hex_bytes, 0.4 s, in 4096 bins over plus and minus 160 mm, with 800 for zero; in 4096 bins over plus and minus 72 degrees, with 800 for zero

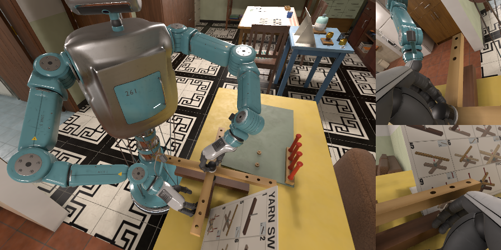R -10 647 290, 62 72 30, 45 -1 -89, 39, tips 15 20 124, 21 73 126, 4 74 125. L 66 572 382, 0 100 0, 94 0 33, 23, tips 16 -28 124, 21 -67 125, 4 -66 125. Base. Camera 678, -3 69 72, 100 4 0

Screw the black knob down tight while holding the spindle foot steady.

80080080080080080098B8008008008008008008008008007FA80C7FD8027FFBFBEBA8027E17F08038177F97F98287F3800800800
